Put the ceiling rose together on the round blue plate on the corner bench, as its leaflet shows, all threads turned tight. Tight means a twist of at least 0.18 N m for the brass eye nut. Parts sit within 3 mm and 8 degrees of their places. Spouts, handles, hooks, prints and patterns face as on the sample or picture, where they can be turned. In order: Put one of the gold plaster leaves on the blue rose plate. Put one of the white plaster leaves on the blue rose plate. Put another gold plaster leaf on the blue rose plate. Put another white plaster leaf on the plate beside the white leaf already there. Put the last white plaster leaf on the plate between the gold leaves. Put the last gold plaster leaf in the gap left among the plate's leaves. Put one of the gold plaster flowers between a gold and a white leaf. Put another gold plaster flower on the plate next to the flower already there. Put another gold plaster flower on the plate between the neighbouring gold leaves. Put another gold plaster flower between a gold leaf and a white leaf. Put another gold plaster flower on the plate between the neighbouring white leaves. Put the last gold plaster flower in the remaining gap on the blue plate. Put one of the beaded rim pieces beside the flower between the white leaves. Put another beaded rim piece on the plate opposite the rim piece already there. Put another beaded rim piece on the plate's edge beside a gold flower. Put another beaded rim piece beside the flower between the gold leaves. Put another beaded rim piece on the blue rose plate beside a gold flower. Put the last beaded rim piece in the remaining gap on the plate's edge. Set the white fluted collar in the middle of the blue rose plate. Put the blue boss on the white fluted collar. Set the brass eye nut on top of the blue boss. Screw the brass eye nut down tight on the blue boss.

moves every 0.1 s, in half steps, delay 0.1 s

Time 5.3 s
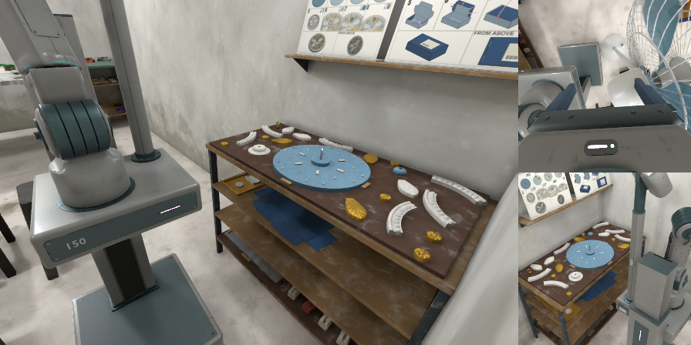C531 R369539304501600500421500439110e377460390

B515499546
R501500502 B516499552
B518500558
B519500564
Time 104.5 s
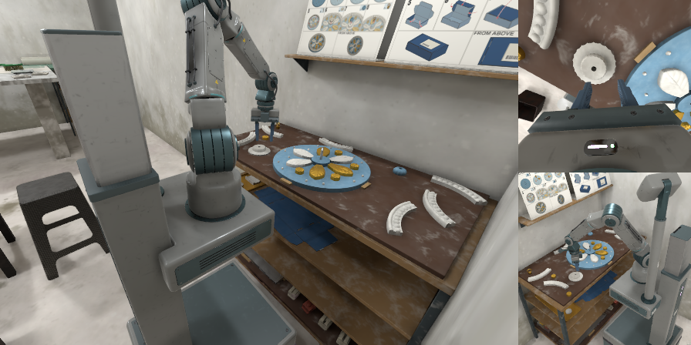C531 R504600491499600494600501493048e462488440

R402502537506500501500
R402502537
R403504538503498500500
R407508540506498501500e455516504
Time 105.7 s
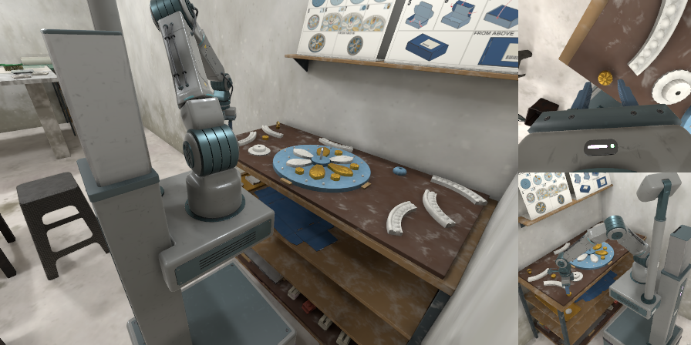C531 R462604510499600500600501493048e443494441

hold
hold
R502504499
R502512499
R502522499
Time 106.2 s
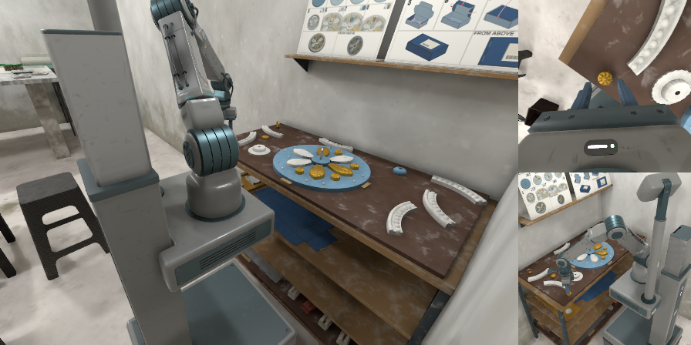C531 R462605509499600501600501493048e443494441

R502530499
R502532499
R503532500
R501524502
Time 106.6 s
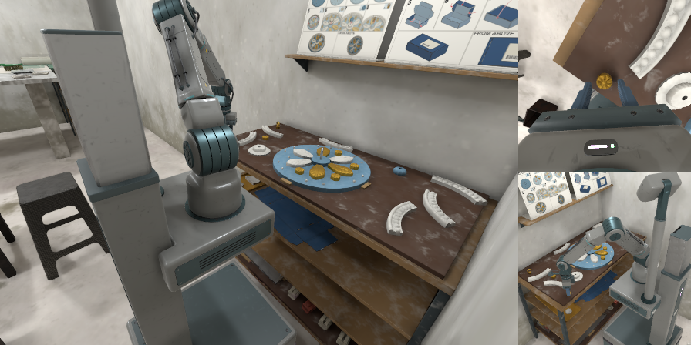C531 R462610509499600501600501493048e443496444

R500516500
hold
hold
R500498500500500500477
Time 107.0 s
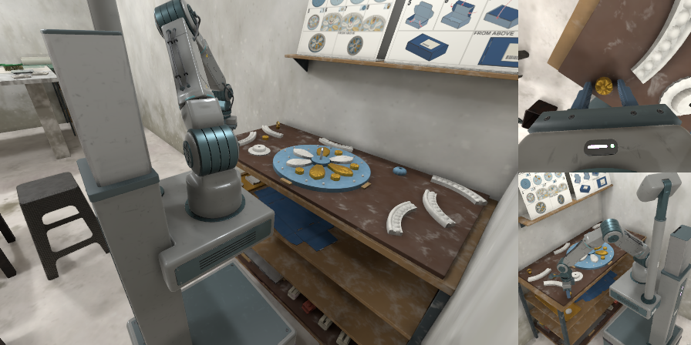C531 R462614509499600501600501493048e443498446

hold
R500500500
hold
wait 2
R500496500500500500490
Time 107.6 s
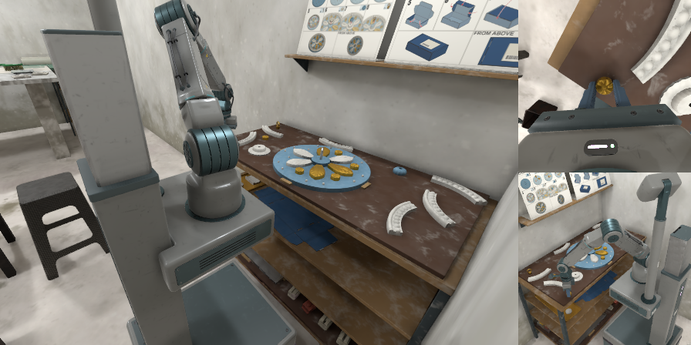C531 R462614509499600501600501493031e443498446

R502492499
R508486494
R519480488
R537476479500502500500e513482485
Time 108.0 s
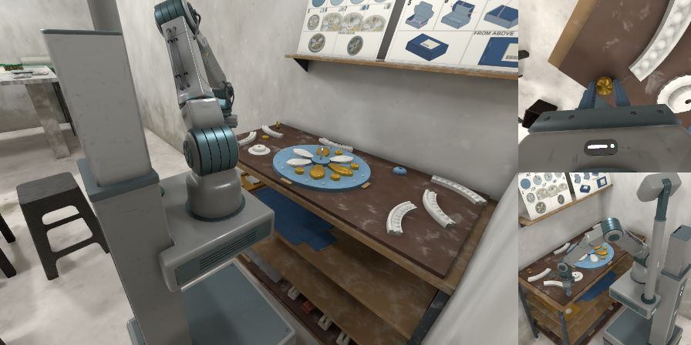C531 R463612509499600501600501493031e444497445

R555476470e522476483
R575478460e535474481
R590478454500502500500e544472479
R595480450
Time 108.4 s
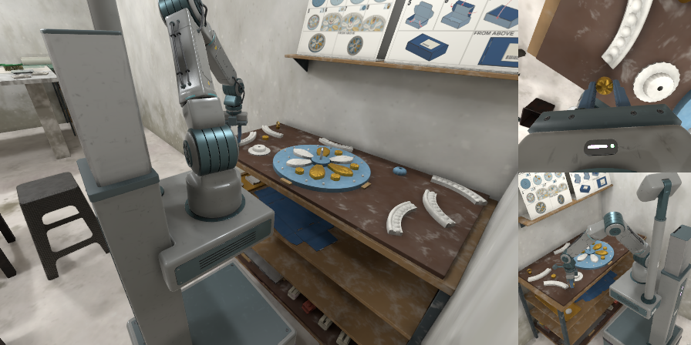C531 R477607502499600501600501492031e449492441

R594482449
R596482447499502498500
R596480447
R595482450500502500500e540486487
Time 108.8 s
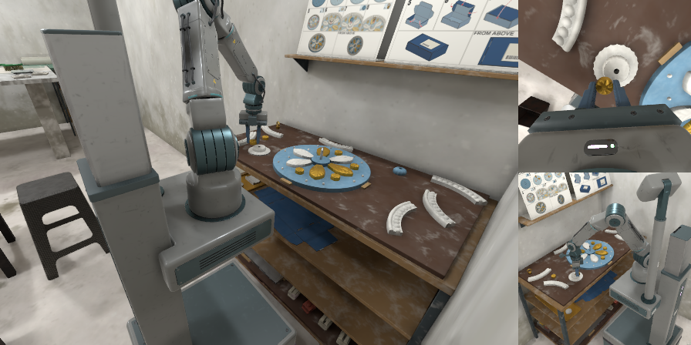C531 R498603491499600501600501491031e460487437

R595488450500502500500
R592496450
R592502450499502498500
R582510455
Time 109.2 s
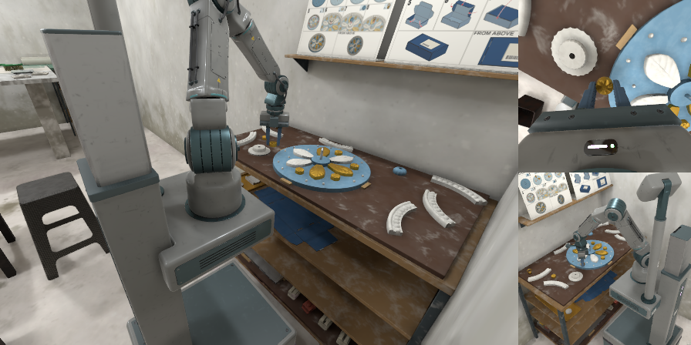C531 R518601480499600501599501490031e470484434

R566514465500502500500
R545514476e522510513
R529510485
R512504493
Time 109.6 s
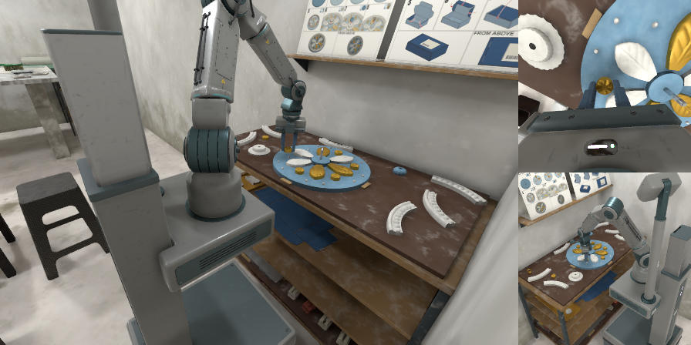C531 R531604473499600501599501489031e478485436

hold
R500500500
hold
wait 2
R500504500
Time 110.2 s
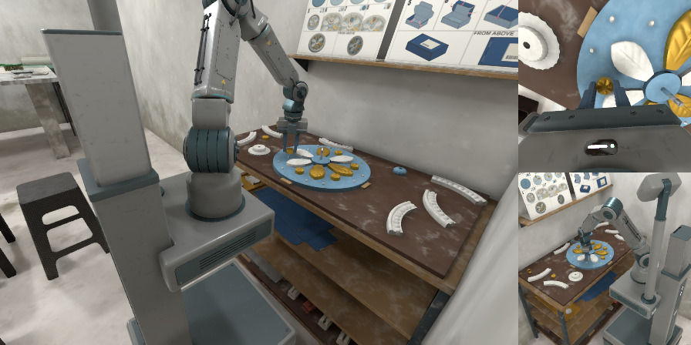C531 R532604472499600501599501489031e478486437

R500508500
R500514500
R500518500
R500520500
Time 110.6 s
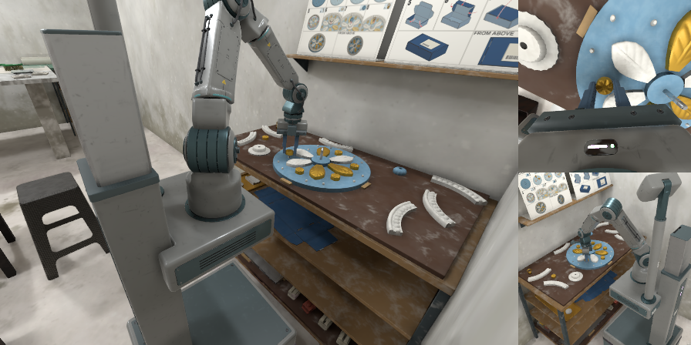C531 R532606472499600501599501489031e479487438

R500520500
R500516500
R500510500
hold
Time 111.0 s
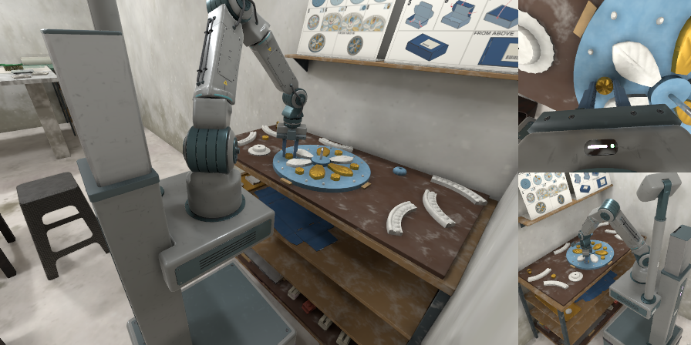C531 R532610473499600501599501488031e480488440

hold
R500504500500500500510
R500504500500500500508
hold
hold
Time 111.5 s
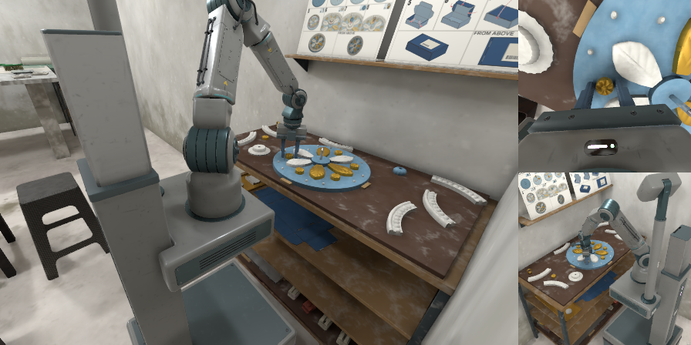C531 R532611473499600501599501488039e481489441

hold
hold
R500494500
R500488500
R501482504
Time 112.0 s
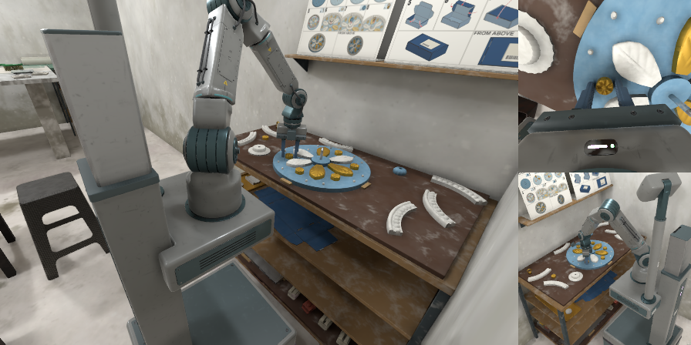C531 R532610473499600501599501488039e481489440

R502474513
R503470533
R502468556
R497474578500498500500
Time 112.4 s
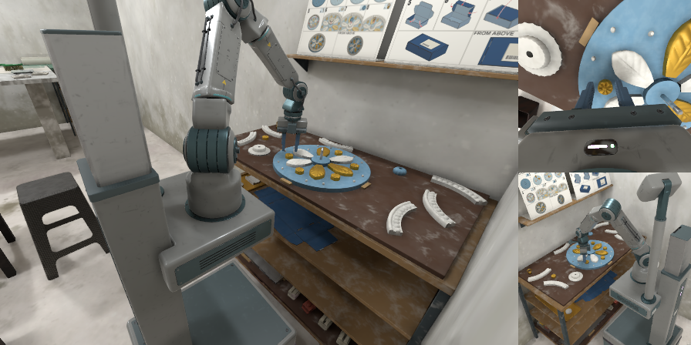C531 R533604478499600501599501488039e479488439

R489480591500498500509e482528539
R474488598500498500500
R460496599500498500500
R451500595
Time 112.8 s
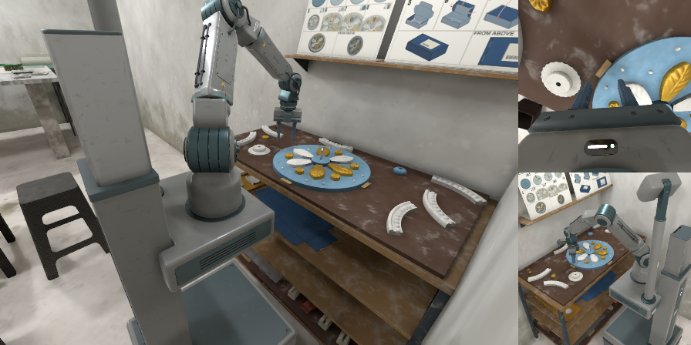C531 R529600497499600501599501490048e475493446

R447502593502498499500
R446504594502496499500e473540541
R447508593e476546544
R454512585e483546541
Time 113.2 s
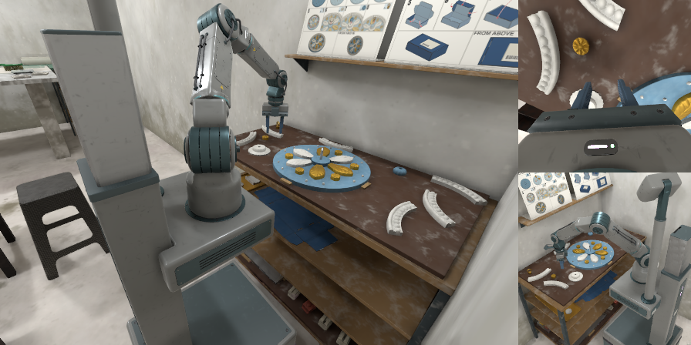C531 R517601518500600501600501492048e470500455

R462514572501498502500e491542534
R474514552
R487510532
R497504515
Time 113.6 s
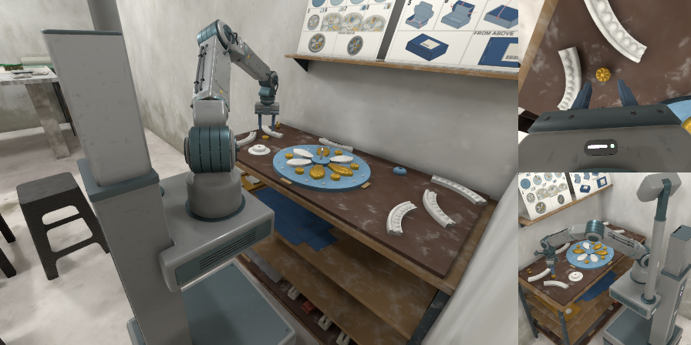C531 R510604532499600501600501493048e468510463

hold
hold
hold
hold
R500506500
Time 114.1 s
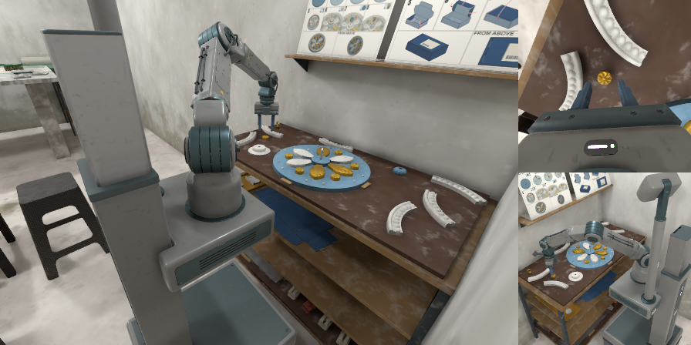C531 R510604533499600501600501493048e468511464

R500512500
R500522500
R500530500
R500534500
